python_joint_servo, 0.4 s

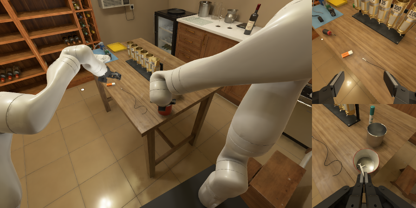R joints 42 7 19 124 51 38 -94, 481 -311 131, 51 -34 -79, -54 -84 1, 1. L joints 33 55 9 37 -16 49 13, 788 -121 162, 52 -39 -76, -60 -80 0, 85. Camera 17 -37 650, 64 -32 -70, -45 -89 0
right.servo_j([0.727, 0.128, 0.331, 2.168, 0.886, 0.662, -1.644])
right.gripper.move(0.001)
left.servo_j([0.574, 0.955, 0.162, 0.650, -0.273, 0.852, 0.221])
left.gripper.move(0.085)

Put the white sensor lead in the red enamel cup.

right.servo_j([0.639, 0.031, 0.341, 2.132, 0.736, 0.623, -1.261])
right.gripper.move(0.000)
left.servo_j([0.575, 0.955, 0.163, 0.649, -0.272, 0.853, 0.221])
